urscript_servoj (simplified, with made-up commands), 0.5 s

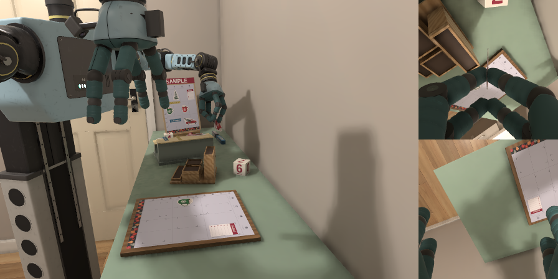R joints -19 125 30 116 123 -82 -51, 401 -281 322, 0 0 -100, 0 100 0, 112, tips 19 -66 131, 19 66 131, -19 66 131, -19 -66 131. L joints 31 91 -35 130 -78 59 16, 399 240 208, 23 -45 -86, 89 -25 37, 0, tips 18 4 130, 19 -7 131, -19 -6 131, -19 5 131. Torso joints 729. Base. Camera 597 -616 367, -24 94 -26, 97 24 -3
right: servoj([-0.3271, 2.1770, 0.5320, 2.0271, 2.1415, -1.4382, -0.8924])
right: rq_move(0)
right: set_thumb([0.019, -0.066, 0.131])
right: set_index([0.019, 0.066, 0.131])
right: set_middle([-0.019, 0.066, 0.131])
right: set_ring([-0.019, -0.066, 0.131])
left: servoj([0.5351, 1.5919, -0.6060, 2.2742, -1.3681, 1.0252, 0.2708])
left: rq_move(255)
left: set_thumb([0.018, 0.004, 0.130])
left: set_index([0.019, -0.007, 0.131])
left: set_middle([-0.019, -0.006, 0.131])
left: set_ring([-0.019, 0.005, 0.131])
set_torso([0.729])
set_base([0.000, 0.000, 0.0000])

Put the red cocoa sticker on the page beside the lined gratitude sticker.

right: servoj([-0.3250, 2.1750, 0.5314, 2.0288, 2.1418, -1.4393, -0.8919])
left: servoj([0.7392, 0.8926, -0.8511, 2.2195, -2.0879, 1.3615, 1.0323])
left: set_thumb([0.018, -0.004, 0.125])
left: set_index([0.019, 0.009, 0.123])
left: set_middle([-0.019, 0.009, 0.123])
left: set_ring([-0.019, -0.009, 0.123])
set_base([0.000, 0.000, 0.0003])
